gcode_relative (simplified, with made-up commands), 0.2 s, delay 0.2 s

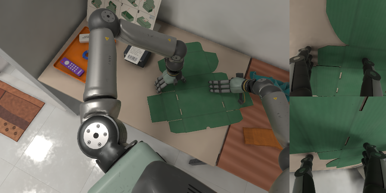R 699 115 28, 9 58 -81, -92 37 16, 126, tips 0 -76 145, 23 74 147, 0 74 147, -23 74 147. L 494 302 20, 6 -4 -100, 86 -50 7, 126, tips 0 76 145, 23 -75 146, 0 -75 146, -23 -75 146. Base. Camera 84 104 942, 26 25 -93, 72 -69 2

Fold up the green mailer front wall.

T1 G91 G1 X-16.5 Y-4.6 Z-0.3 A-1.0 B0.4 C-2.0 S126.1
T2 G91 G1 X-5.3 Y-1.6 Z0.5 A0.3 B-0.1 C-1.6 S126.1
T2 M100 (index) 0.0 1.3 0.5
T2 M100 (middle) 0.0 1.1 0.6
T2 M100 (ring) 0.0 1.2 0.7
